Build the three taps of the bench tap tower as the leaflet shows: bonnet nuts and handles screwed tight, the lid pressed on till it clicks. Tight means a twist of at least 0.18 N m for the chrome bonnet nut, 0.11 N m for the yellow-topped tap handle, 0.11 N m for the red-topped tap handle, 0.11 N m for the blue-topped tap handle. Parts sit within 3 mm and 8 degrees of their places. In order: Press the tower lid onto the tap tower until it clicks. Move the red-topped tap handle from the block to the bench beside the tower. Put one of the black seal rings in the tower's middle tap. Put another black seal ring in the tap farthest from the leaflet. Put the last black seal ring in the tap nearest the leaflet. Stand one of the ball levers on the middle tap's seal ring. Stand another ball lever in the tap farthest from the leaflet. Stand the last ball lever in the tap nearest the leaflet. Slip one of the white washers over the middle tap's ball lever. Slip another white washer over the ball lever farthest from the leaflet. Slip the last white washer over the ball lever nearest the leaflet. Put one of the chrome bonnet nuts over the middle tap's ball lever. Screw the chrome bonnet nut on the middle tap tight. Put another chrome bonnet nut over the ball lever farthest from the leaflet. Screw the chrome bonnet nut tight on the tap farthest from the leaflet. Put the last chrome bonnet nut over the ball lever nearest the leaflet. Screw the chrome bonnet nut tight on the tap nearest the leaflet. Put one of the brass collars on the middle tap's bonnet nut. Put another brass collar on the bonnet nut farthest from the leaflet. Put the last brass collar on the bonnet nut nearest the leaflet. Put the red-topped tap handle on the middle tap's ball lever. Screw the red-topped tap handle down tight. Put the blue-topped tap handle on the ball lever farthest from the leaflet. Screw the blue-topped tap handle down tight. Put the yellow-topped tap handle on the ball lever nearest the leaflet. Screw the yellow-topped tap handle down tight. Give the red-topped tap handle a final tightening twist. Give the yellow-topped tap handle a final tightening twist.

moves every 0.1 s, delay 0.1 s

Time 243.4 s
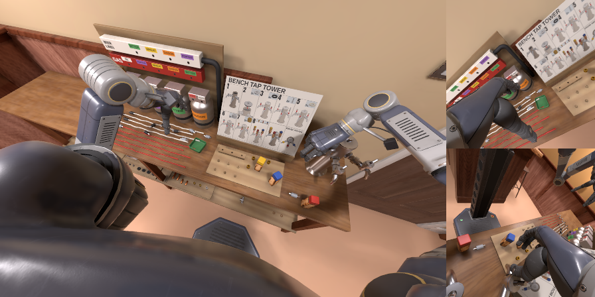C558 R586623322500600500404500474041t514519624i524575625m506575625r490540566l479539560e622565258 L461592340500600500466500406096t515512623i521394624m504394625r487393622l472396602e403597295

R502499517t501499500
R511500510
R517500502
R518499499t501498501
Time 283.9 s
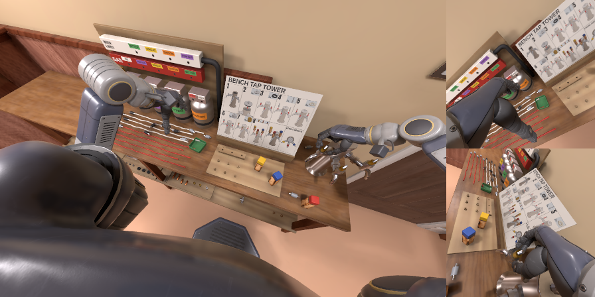C558 R600620327494600498442498582029t515525624i524569626m506568625r490540566l478539559e629561231 L461592340500600500466500406096t515512623i521394624m504394625r487393622l472396602e403597295

Rl500499501
R499499499
hold
R499500499
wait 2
R499492499501500497500t500496500i500504499m500505500e501487500
R498484498502500494500t500490500i500509499m500510500e501481498
R498475497502498495500e501484498
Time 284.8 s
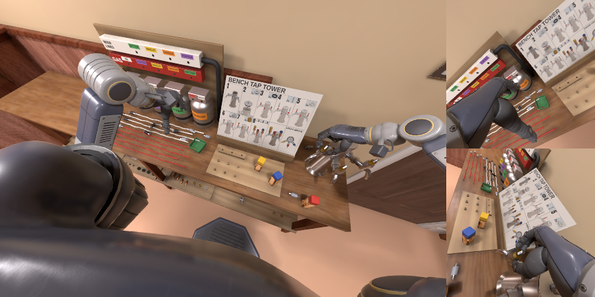C558 R600617327497600499442499582033t515523624i524571625m506571625r490540566l478539560e629556231 L461591340500600500466500406096t515512623i521394624m504394625r487393622l472396602e403597296

R499470494501496498500i500505500e500486497
R498480484500493500500e500492492
R497495473500489500500
R497511464500483500500
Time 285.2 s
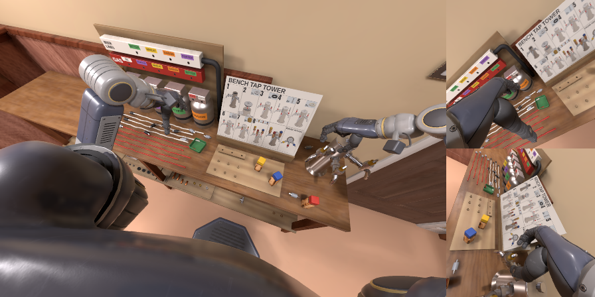C558 R600609322500600500436500577048t515515624i524578625m506578625r490540566l478539560e629553226 L461592340500600500466500406096t515512623i521394624m504394625r487393622l472396602e403597296

R496524457500477500500e499522478
R496533455499473500500e497524482 Le500499499
R496538458499472500500e496526487
R496544460499475500500e495525488
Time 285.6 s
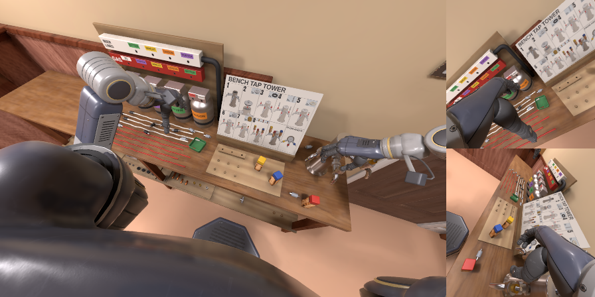C558 R598620304500600501413500549048t515515624i524578625m506578625r490540566l478539560e628564217 L461592340500600500466500406096t515512623i521394624m504394625r487393622l472396602e403597295

R496548463499481500500e495522487
R497546470500489500500e494520487
R497542478
R498532486
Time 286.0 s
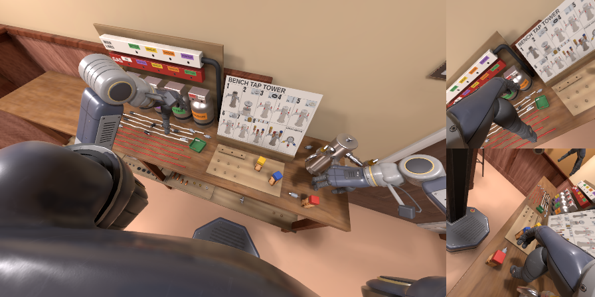C558 R596641290500600501404500527048t515515624i524578625m506578625r490540566l478539560e625574211 L461592340500600500466500406096t515512623i521394624m504394625r487393622l472396602e403597295

R499520494
R500508498
hold
hold
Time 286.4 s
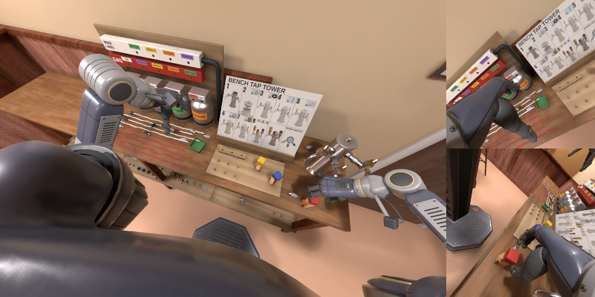C558 R596648287500600500404500527048t515515624i524578625m506578625r490540566l478539560e624577210 L461592340500600500466500406096t515512623i521394624m504394625r487393622l472396602e403597295

R499499499
R499501499
R499507499
R498513499
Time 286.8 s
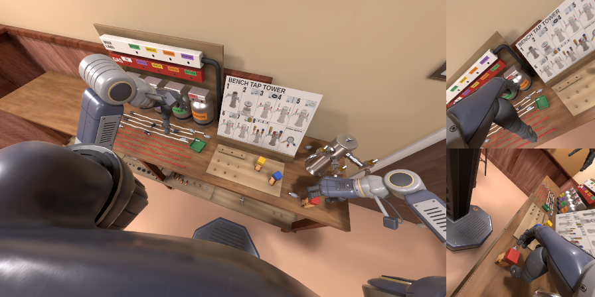C558 R596650287500600500404500527048t515515624i524578625m506578625r490540566l478539560e624578210 L461592340500600500466500406096t515512623i521394624m504394625r487393622l472396602e403597296

R498514499e499505504
R498512499
R498509499
R499506499
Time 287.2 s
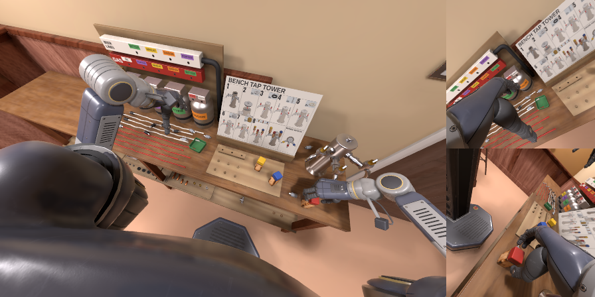C558 R595655287500600500404500527048t515515624i524578625m506578625r490540566l478539560e623580211 L461592340500600500466500406096t515512623i521394624m504394625r487393622l472396602e403597295

hold
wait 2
Rt500506500i500495500m500495500
hold
Rm500495500
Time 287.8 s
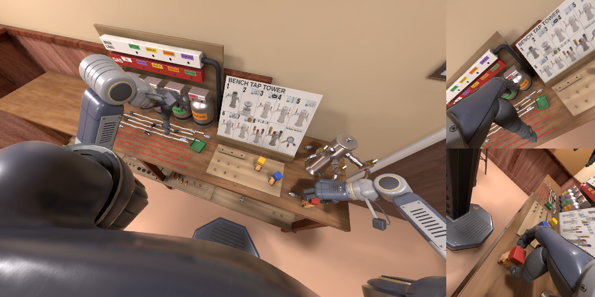C558 R595656287500600500404500527043t515518624i524575625m506576625r490540566l478539560e623581211 L461592340500600500466500406096t515512623i521394624m504394625r487393622l472396602e403597295

Rt500504500i500496500m500495500
R500500499t500504500i500496500m500495500
Ri500496500m500495500
Rt500504500i500496500m500495500
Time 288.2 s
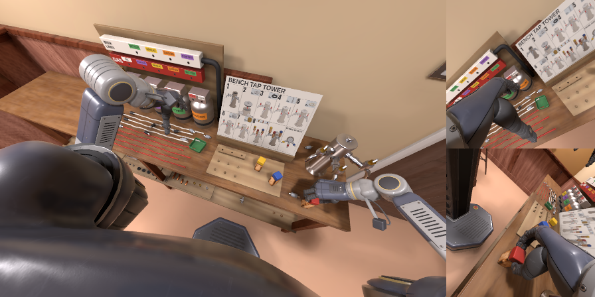C558 R595656287500600500404500527032t515523624i524570625m506569625r490540566l478539560e623581211 L461592340500600500466500406096t515512623i521394624m504394625r487393622l472396602e403597295

Rt500504500i500496500m501500500
Rt500499500i500496500m500501500
Rt501504499i500499500m500497499
Rt501512497i499496499m500493498r500501498l500500498
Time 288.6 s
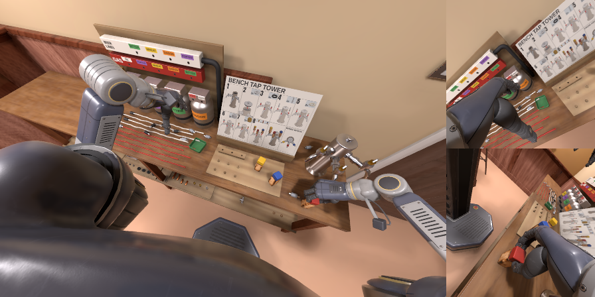C558 R595656287500600500404500527030t515523625i524567625m506569626r490540566l478539560e623581211 L461592340500600500466500406096t515512623i521394624m504394625r487393622l472396602e403597295

Rt502520495i499493498m500490497r500500497l501500497
R499496499t502521494i499491497r500500497
R499488499m499490497r500500497l501501497
R502475500500501500500r500500497
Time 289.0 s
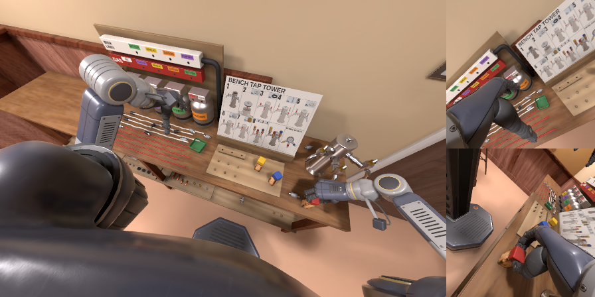C558 R595655287500600500404500527027t515526624i524567625m507567625r490540563l479539557e623580210 L461592340500600500466500406096t515512623i521394624m504394625r487393622l472396602e403597295

R506459502t501519495i499490498m499489496r500500497l500500498e507477498
R510447504500501500500r500500497l500500498e508471499
R513440506500502500500e507470501
R516437509r500501498l500501498e507468505
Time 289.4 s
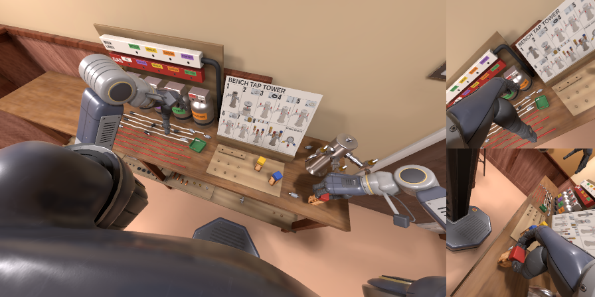C558 R599636288500600501404500529027t515525624i524567625m506567625r490540559l479540554e626568209 L461592340500600500466500406096t515512623i521394624m504394625r487393622l472396602e403597295

R517437512500502500500e506470509
R518438516500502500500e505471514
R520440521499502501500r499501498l500501499e505470522 Le501499498
R521448526499502501500e504474530
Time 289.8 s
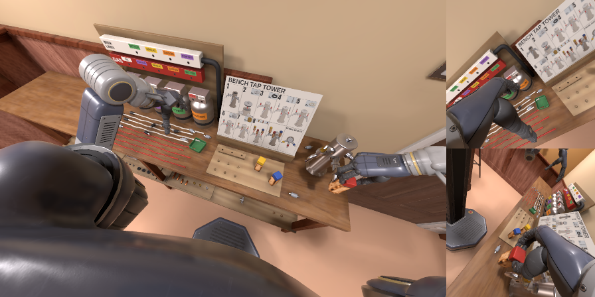C558 R607609295500600501405500532027t515525624i524567625m506567625r490541558l479541552e628555215 L461592340500600500466500406096t515512623i521394624m504394625r487393622l472396602e403598295

R522459531500502500500e502479533
R518472529r500502499
R512486522
R507495513
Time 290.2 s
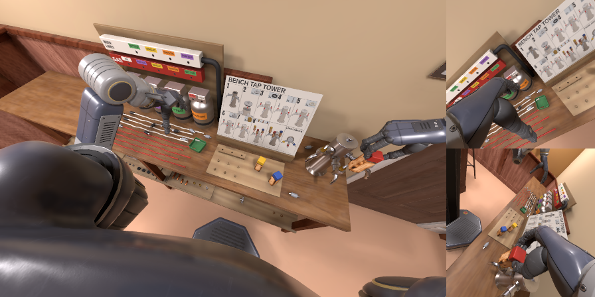C558 R615592307499600500406499534027t515525624i524567625m506567625r490543556l478542551e629548228 L461592340500600500466500406096t515512623i521394624m504394625r487393622l472396602e403597295

hold
hold
hold
hold
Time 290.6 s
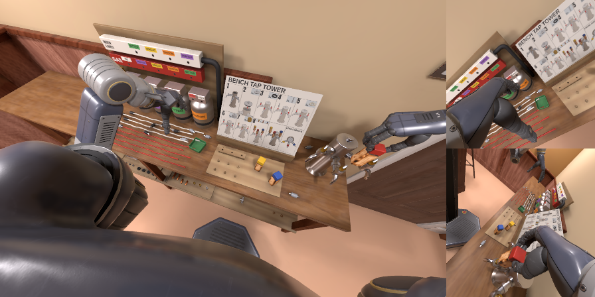C558 R617592309500600500406500534027t515525624i524567625m506567625r490543556l478542551e629548230 L461592340500600500466500406096t515512623i521394624m504394625r487393622l472396602e403597295

R498506500
R498511500
R498511500
R498509499
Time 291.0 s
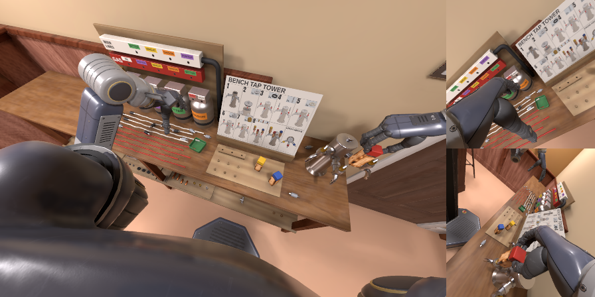C558 R616595310500600500406500534027t515525624i524567625m506567625r490543556l478542551e629551230 L461592340500600500466500406096t515512623i521394624m504394625r487393622l472396602e403597295

R498507499e500502500
R499505499e500500501
R499505499e500502501
R499507499e500504500
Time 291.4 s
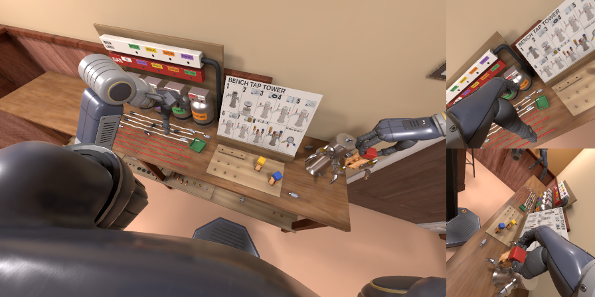C558 R616598310500600500406500534027t515525624i524567625m506567625r490543556l478542551e629552229 L461592340500600500466500406096t515512623i521394624m504394625r487393622l472396602e403597295

R499508499e500504500
R499508499
R500510498
R500508499
